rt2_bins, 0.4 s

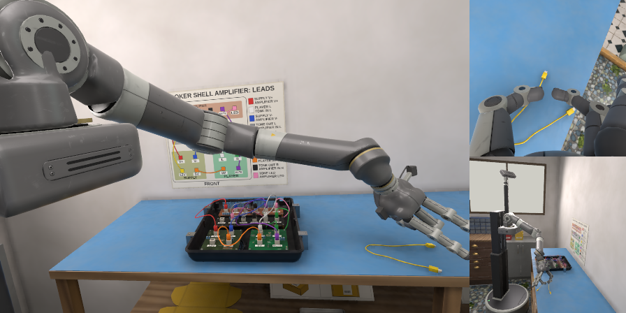R 671 -516 70, 42 -47 -78, -66 -75 10, 13, tips 0 -19 158, 30 124 157, 0 17 160, -30 125 157. Base. Camera -128 -424 437, 85 50 -19, 49 -87 -8

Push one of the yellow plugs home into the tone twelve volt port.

0 132 116 108 120 127 141 234 128 128 128 128 128 128 128 128 128 128 128 128 128 128 128
